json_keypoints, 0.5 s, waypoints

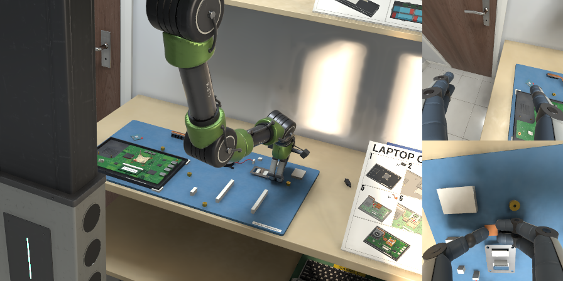R 615 -324 859, 7 -1 -100, -100 -3 -7, 10, tips 0 -14 130, 12 13 131, -12 13 131. L 463 369 1102, 71 15 -68, 18 -98 -3, 126, tips 0 75 145, 12 -74 147, -12 -74 147. Base. Camera -997 -737 1854, 82 33 -47, 41 -91 7
{"right": {"points": [606.8, -323.2, 978.3, 630.0, -323.5, 859.6, 599.9, -324.3, 857.6], "thumb": [0.0, -14.2, 129.7], "index": [11.5, 13.0, 130.8], "middle": [-11.5, 13.0, 130.7]}, "left": {"points": [377.0, 350.9, 1184.4, 476.3, 297.4, 1100.6, 449.3, 440.9, 1104.3], "thumb": [0.0, 75.2, 145.4], "index": [11.5, -74.1, 146.5], "middle": [-11.5, -74.1, 146.5]}, "base": [0.0, 0.0, 0.000]}

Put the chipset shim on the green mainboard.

{"right": {"points": [553.6, -233.7, 1028.8, 596.7, -232.7, 916.4, 578.5, -239.1, 911.1], "thumb": [0.0, -11.6, 128.0], "index": [11.5, 11.5, 130.0], "middle": [-11.5, 11.5, 129.9]}, "left": {"points": [377.3, 351.8, 1184.3, 476.4, 298.0, 1100.6, 449.4, 441.5, 1103.8]}, "base": [0.4, -0.1, 0.000]}
